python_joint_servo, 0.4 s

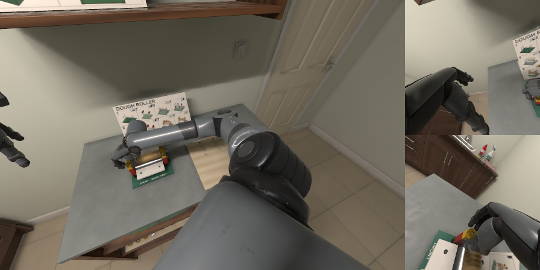R joints 39 52 -54 100 61 -47 1, 597 -120 130, 1 1 -100, 65 76 1, 31, tips 17 23 124, 26 70 125, 6 70 124, -13 40 66. L joints 92 57 -67 92 -107 79 -124, 604 58 430, 0 0 -100, -100 0 0, 96, tips 17 13 122, 29 -106 123, 6 -107 125, -18 -107 121. Torso joints 757. Base. Head -53 47. Camera 99 -63 712, 41 -54 -73, -80 -61 0
right.servo_j([0.683, 0.900, -0.942, 1.750, 1.066, -0.816, 0.021])
right.gripper.move(0.031)
right.move_thumb(0.017, 0.023, 0.124)
right.move_index(0.026, 0.070, 0.125)
right.move_middle(0.006, 0.070, 0.124)
right.move_ring(-0.013, 0.040, 0.066)
left.servo_j([1.605, 1.002, -1.169, 1.607, -1.875, 1.379, -2.164])
left.gripper.move(0.096)
left.move_thumb(0.017, 0.013, 0.122)
left.move_index(0.029, -0.106, 0.123)
left.move_middle(0.006, -0.107, 0.125)
left.move_ring(-0.018, -0.107, 0.121)
torso.move(0.757)
base.move(0.000, 0.000, 0.000)
head.move(-0.920, 0.820)

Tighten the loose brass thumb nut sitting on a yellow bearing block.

right.servo_j([0.783, 0.879, -0.940, 1.614, 1.460, -0.904, -0.529])
right.gripper.move(0.029)
right.move_index(0.026, 0.069, 0.125)
right.move_ring(-0.013, 0.040, 0.067)
left.servo_j([1.604, 1.003, -1.169, 1.606, -1.875, 1.378, -2.165])
